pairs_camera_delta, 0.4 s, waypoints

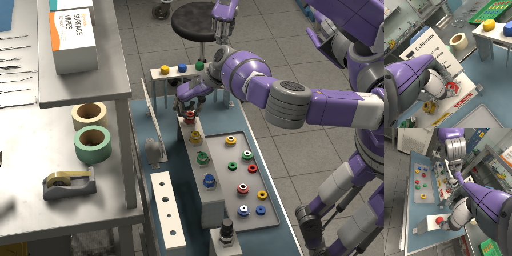R 104 -277 1774, -1 73 68, -39 62 -68, 41, tips 15 19 125, 23 75 126, 7 75 125, -10 40 66. L -6 -46 1703, 0 73 68, 100 -2 2, 16, tips 15 -29 125, 23 -60 126, 7 -61 125, -10 -41 61. Base. Camera 1268, 1 -74 -68

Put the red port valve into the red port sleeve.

R: position x=+0 y=+0 z=+0 rotation rx=-0.1 ry=-0.1 rz=+0.1 grip=-1 thumb thumb_x=+0 thumb_y=+0 thumb_z=+0 index index_x=+0 index_y=+0 index_z=+0 middle middle_x=+0 middle_y=-1 middle_z=+0 ring ring_x=+0 ring_y=+0 ring_z=+0 | L: position x=+0 y=+1 z=+0 grip=+3 thumb thumb_x=+0 thumb_y=+2 thumb_z=+0 index index_x=+0 index_y=-1 index_z=+0 middle middle_x=+0 middle_y=-1 middle_z=+0 ring ring_x=+0 ring_y=+0 ring_z=+0 | base forward=+0 left=+0 turn_left=+0.0
